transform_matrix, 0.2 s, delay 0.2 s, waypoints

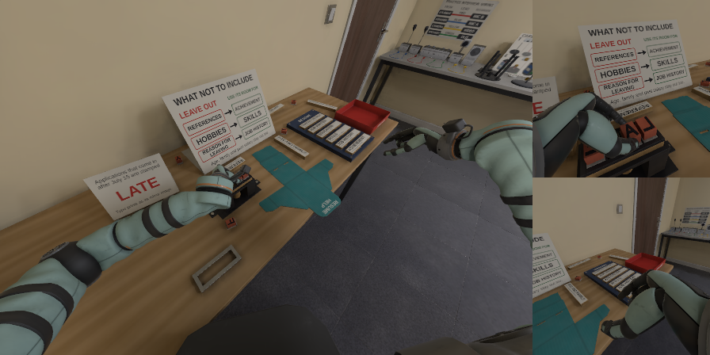R 468 -432 1038, 40 58 -71, 82 -57 -1, 27, tips 13 12 104, 13 66 106, 5 37 62. L 547 -3 904, 38 -52 -77, -82 -57 -3, 14, tips 13 -20 105, 12 -55 106, 6 -38 52. Base. Camera 153 -18 1343, 64 -15 -75, -19 -98 3
right matrix: 0.404 0.824 0.396 0.468 0.581 -0.566 0.585 -0.432 0.706 -0.006 -0.708 1.038; gripper: 0.027; thumb: 0.013 0.012 0.104; index: 0.013 0.066 0.106; middle: 0.005 0.037 0.062
left matrix: 0.422 -0.824 0.378 0.547 -0.644 -0.566 -0.515 -0.003 0.638 -0.026 -0.769 0.904; gripper: 0.014; thumb: 0.013 -0.020 0.105; index: 0.012 -0.055 0.106; middle: 0.006 -0.038 0.052
base: 0.000 0.000 0.000

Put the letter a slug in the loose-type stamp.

right matrix: 0.404 0.824 0.396 0.469 0.581 -0.566 0.585 -0.432 0.706 -0.006 -0.708 1.038; gripper: 0.026; index: 0.013 0.067 0.105
left matrix: 0.423 -0.823 0.379 0.547 -0.644 -0.567 -0.513 -0.004 0.637 -0.027 -0.770 0.903; gripper: 0.015; thumb: 0.014 -0.019 0.104; index: 0.012 -0.057 0.106; middle: 0.006 -0.038 0.053
